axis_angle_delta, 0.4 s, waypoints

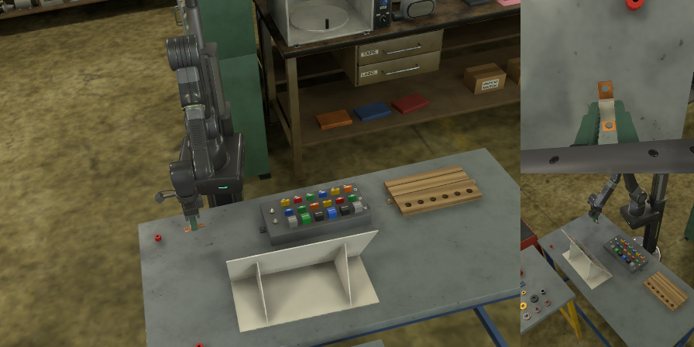R 463 -8 75, 1 0 -100, -96 -29 0, 18. Base. Camera 1804 364 1406, -76 -7 -64, -2 100 -9

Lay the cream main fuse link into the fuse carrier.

position: -0.1 3.0 4.0; rotation: 0.00 0.00 1.00 16.4; gripper: 0.0
base: 0.0 0.1 0.0
